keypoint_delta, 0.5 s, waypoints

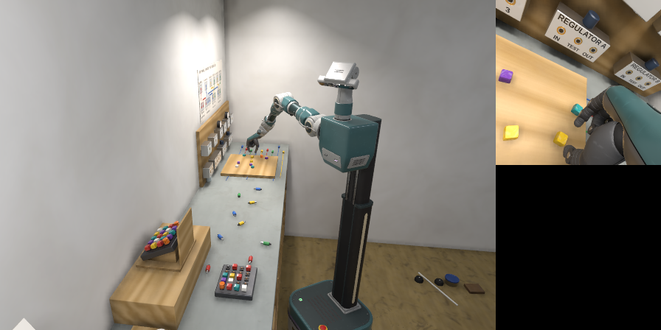R 29 794 2155, 1 100 0, -90 1 43, 16, tips 15 25 124, 15 69 126, 6 43 74, -10 40 66, -22 40 60. Base. Camera 866, 0 39 92, 100 0 0

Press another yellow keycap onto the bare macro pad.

R499502501505500498497500502t500500501i499500500m500500500r500500500l500500500 B500501500
